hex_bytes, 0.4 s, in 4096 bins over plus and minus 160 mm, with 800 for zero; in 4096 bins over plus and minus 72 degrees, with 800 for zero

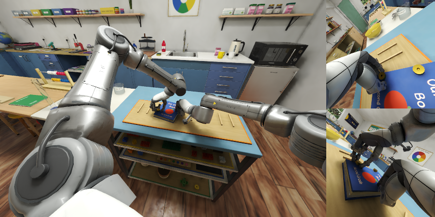R 91 449 581, -25 83 49, -37 -55 74, 0, tips 22 48 87, 18 56 136, 6 47 81, -11 36 72. L -28 442 586, 0 100 -1, 100 0 -5, 27, tips 15 -30 133, 25 -73 136, 7 -74 135, -11 -43 71. Base. Camera 489, 0 59 80, 100 0 0

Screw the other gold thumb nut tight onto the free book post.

7FF800802800800800FFF80080080080080080080080080080080080081F7DF7E180280B723B738067F3810800800800800800800800800800800800800
